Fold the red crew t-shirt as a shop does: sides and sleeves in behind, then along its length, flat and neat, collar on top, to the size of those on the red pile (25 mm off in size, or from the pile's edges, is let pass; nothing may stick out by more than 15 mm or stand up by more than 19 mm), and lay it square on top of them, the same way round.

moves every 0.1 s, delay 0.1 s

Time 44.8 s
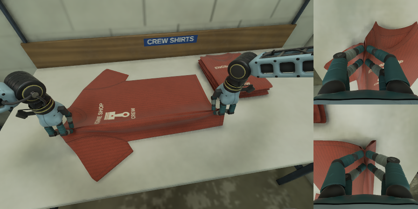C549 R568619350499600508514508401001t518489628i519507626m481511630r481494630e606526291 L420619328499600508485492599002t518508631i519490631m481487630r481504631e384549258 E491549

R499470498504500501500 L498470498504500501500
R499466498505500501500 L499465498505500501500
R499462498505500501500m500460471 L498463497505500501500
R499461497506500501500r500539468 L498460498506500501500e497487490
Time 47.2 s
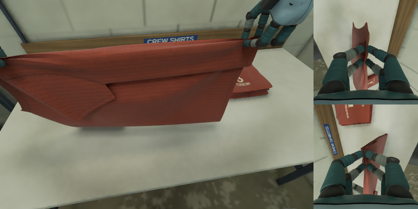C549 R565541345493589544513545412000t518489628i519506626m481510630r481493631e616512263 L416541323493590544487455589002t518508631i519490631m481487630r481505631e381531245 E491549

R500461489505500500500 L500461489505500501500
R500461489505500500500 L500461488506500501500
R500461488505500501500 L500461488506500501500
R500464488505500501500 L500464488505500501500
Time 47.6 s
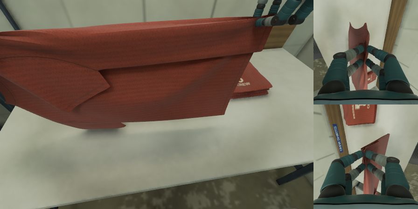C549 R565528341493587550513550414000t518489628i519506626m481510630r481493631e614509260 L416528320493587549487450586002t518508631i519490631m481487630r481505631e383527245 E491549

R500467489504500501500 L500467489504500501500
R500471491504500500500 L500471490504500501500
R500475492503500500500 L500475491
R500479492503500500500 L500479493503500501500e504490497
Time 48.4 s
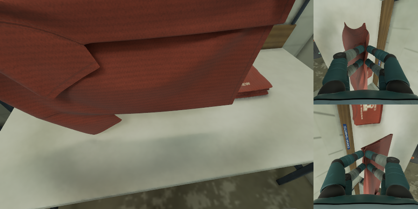C549 R565510336492583556512556418000t518489628i519506626m481510630r481493631e612505257 L416510314492583556488444582002t518508631i519490631m481487630r481505631e386520245 E491549

R500497498501500500500
hold
hold
hold
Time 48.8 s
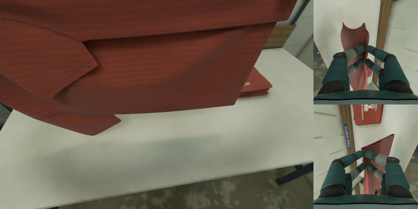C549 R565508336492582557512557419000t518489628i519506626m481510630r481493631e611505256 L416508314492582557488443581002t518508631i519490631m481487630r481505631e386519245 E491549

hold
hold
hold
hold
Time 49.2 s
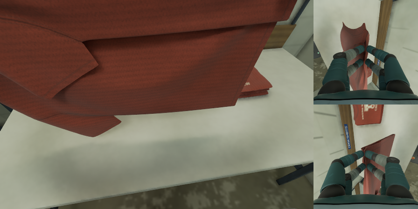C549 R565508336492582557512557419000t518489628i519506626m481510630r481493631e611505256 L416508314492582557488443581002t518508631i519490631m481487630r481505631e386519244 E491549

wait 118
R500500501 L499500501
R500502504 L499502504
R499504507 L499504507
R499507510501500501500 L498507509501500500500
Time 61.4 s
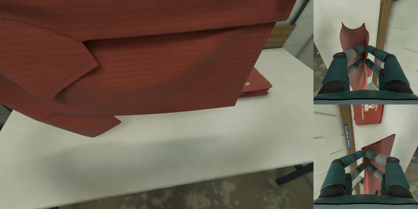C549 R564509337492582557512557419000t518489628i519506626m481510630r481493631e611505257 L416509315492582557488443581002t518508631i519490631m481487630r481505631e386519245 E491549

R498509513 L498509512
R498511515 L497512514
R498514517 L497514518501500501500
R497516520501500500500 L497516520
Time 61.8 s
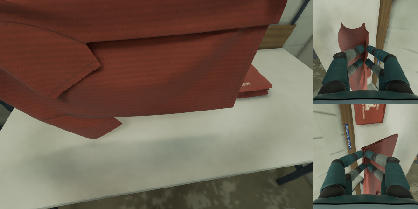C549 R564512342491582557512558419000t518489628i519506626m481510630r481493631e611505258 L415512320492582557488442581002t518508631i519490631m481487630r481505631e385521246 E491549

R497518521 L497518521502500501500
R497518522 L497518521
R497518521502500501500 L496519521502500500500
R497518521 L496518521502500500500
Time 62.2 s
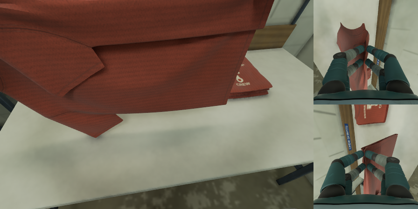C549 R562518349492581557512558419000t518489628i519506626m481510630r481493631e610505262 L414518327491581558488441580002t518508631i519490631m481487630r481505631e385523248 E491549

R497519521503500501500 L496519521502500500500
R497519521 L497519521
R497520520502500500500 L497519520502500500500
R497520520502500500500 L497520520502500500500
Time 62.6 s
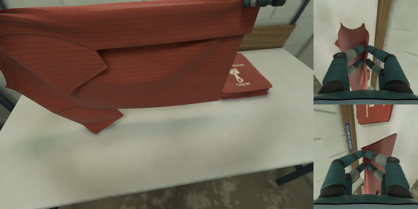C549 R561525357491580559511560421000t518489628i519506626m481510630r481493631e609506265 L413525335491580559488440579002t518508631i519490631m481487630r481505631e385525250 E491549

R497520520502500500500 L496520520503500501500
R497519520 L496520520
R497520520502500500500 L497520520
R497520520 L497519520502500500500
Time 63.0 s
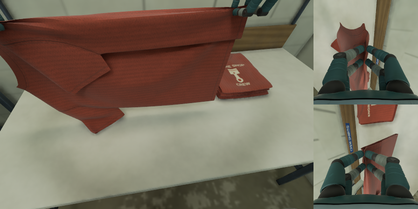C549 R560532365491579560511561421000t518489628i519506626m481510630r481493631e608506269 L411532343491579561489439578002t518508631i519490631m481487630r481505631e385528252 E491549

R498520520503500500500 L497520520502500500500
R498519520 L497520520
R497520520 L497520520502500500500e502503507
R497520520502500501500 L497520520502500500500
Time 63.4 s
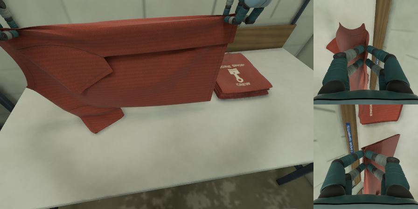C549 R559539372491578562511562423000t518489628i519506626m481510630r481493631e606507274 L410540350491578562489438577002t518508631i519490631m481487630r481505631e385530254 E491549

R497520521 L497519520
R498520520502500501500 L497519520502500501500
R498520520502500500500 L497520520503500501500
R498520520503500500500 L497520520
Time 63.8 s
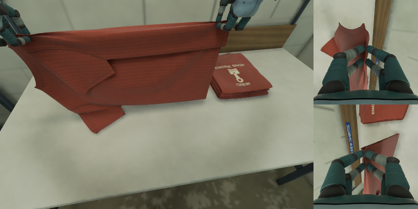C549 R558547379490578562511563423000t518489628i519506626m481510630r481493631e604509279 L409547358490578562489437577002t518508631i519490631m481487630r481505631e386531257 E491549

R497519520 L497520520
R497519520e492511518 L496519520502500500500
R497519520502500501500e492512518 L497520520
R498520521e492512518 L497520520503500500500
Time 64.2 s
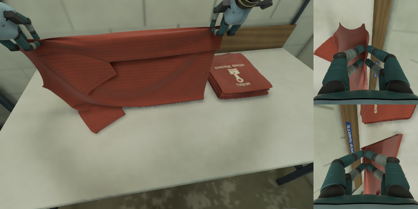C549 R557554387490576564511564424000t518489628i519506626m481510630r481493631e601510284 L408554365490576564489435575002t518508631i519490631m481487630r481505631e387533261 E491549

R497520521503500500500 L497520520
R497520520 L497519520503500501500
R497520520503500500500 L496520520
R497520520 L497520520502500501500
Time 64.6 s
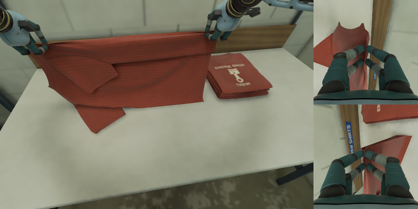C549 R556561394490575565511566426000t518489628i519506626m481510630r481493631e598514290 L407561372490575566489434574002t518508631i519490631m481487630r481505631e389536264 E491549

R498520520 L497520520502500500500
R497520520502500500500 L497520520503500500500
R497520520503500501500 L497519520
R497519519 L497519519
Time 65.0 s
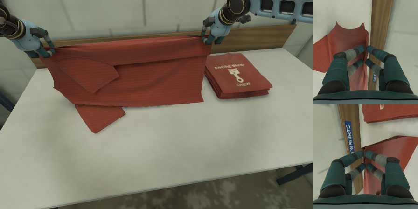C549 R555569402490574566511567426000t518489628i519506626m481510630r481493631e594518295 L406569380490574567489432573002t518508631i519490631m481487630r481505631e392538269 E491549

R498518518 L497517518502500501500
R498516516502500500500 L497516516
R498513513 L498513513502500501500
R499511510502501500500 L498511510502500500500
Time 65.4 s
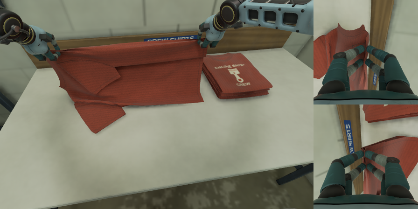C549 R554575408489573567510568428000t518489628i519506626m481510630r481493631e589522300 L405575386490573568490432572002t518508631i519490631m481487630r481505631e395541273 E491549

R499508507 L499508507
R500506505 L499506505
R500503503501500500500
hold
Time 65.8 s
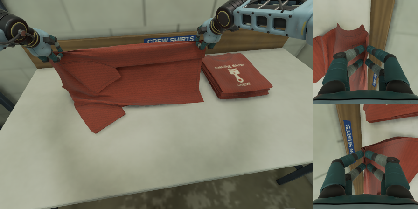C549 R553578411490572568510569428000t518489628i519506626m481509630r481493631e587525302 L404578390490572568490431571002t518508631i519490631m481487630r481505631e397543276 E491549

hold
hold
hold
L500499499
hold
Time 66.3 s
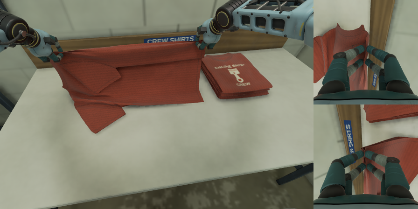C549 R553578412490572569510569429000t518489628i519506626m481509630r481493631e586526303 L404578390490572569490431571002t518508631i519490631m481487630r481505631e397543276 E491549

hold
hold
hold
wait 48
B507500500
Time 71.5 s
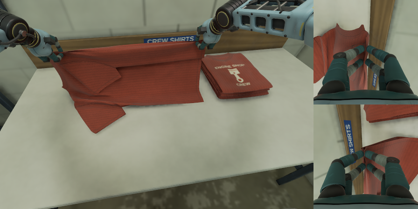C549 R553578412490572569510569429000t518489628i519506626m481509630r481493631e586526303 L404578390490572569490431571002t518508631i519490631m481487630r481505631e398543276 E491549

B518500500
B530500499
B536500499
B535500499
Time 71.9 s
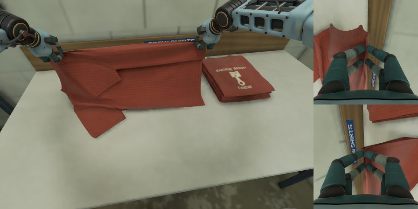C549 R553578413490572569510570429000t518489628i519506626m481509630r481493631e586526303 L404578391490572569490430571002t518508631i519490631m481487630r481505631e398543276 E491549

B526500500
B513500500
hold
hold
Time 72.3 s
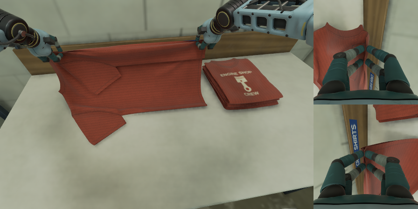C550 R554579411490572568510569428000t518489628i519506626m481509630r481493631e587525300 L405579389490572568490431572002t518508631i519490631m481487630r481505631e397543273 E491549

hold
hold
hold
hold
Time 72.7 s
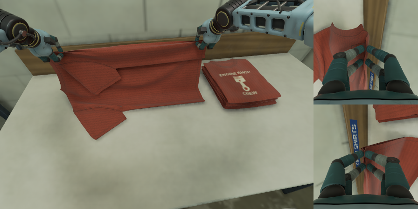C549 R553578412490572569510569429000t518489628i519506626m481509630r481493631e586526303 L405578390490572569490431571002t518508631i519490631m481487630r481505631e398543276 E491549

hold
hold
hold
hold
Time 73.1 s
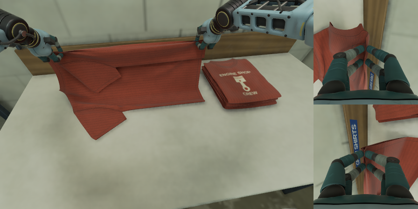C549 R553578412490572569510570429000t518489628i519506626m481509630r481493631e587526303 L404578390490572569490431571002t518508631i519490631m481487630r481505631e397543276 E491549

hold
hold
hold
hold
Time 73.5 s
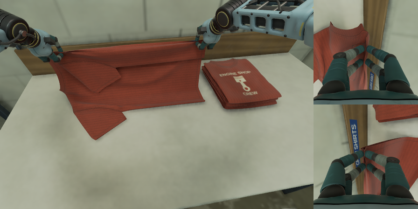C549 R553578412490572569510569429000t518489628i519506626m481509630r481493631e586526303 L405578390490572569490431571002t518508631i519490631m481487630r481505631e398543276 E491549

R500499496500500500500 L501499496500500500500
R500500494499500500500 L501500494499500500500
R501501491 L501501491
R501502488499500500500 L502502488499500500500
